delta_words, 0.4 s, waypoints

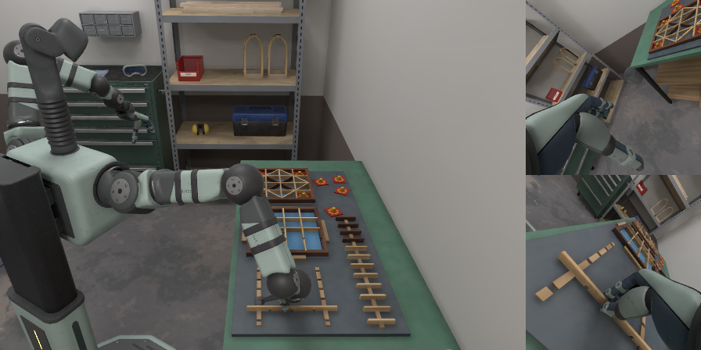R 66 805 725, 0 100 0, -1 0 100, 3, tips 13 30 106, 20 45 106, 5 46 105, -8 34 56. L -455 581 1350, 0 100 0, -49 0 -87, 81, tips 13 10 103, 18 -89 104, 3 -89 105, -11 -90 102. Base. Camera 834, 0 48 88, 100 -1 0

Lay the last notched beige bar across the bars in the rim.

R up 2 near 1 close 3t501514495i498495497m500496498r500500496 L right 0 tipaway 0
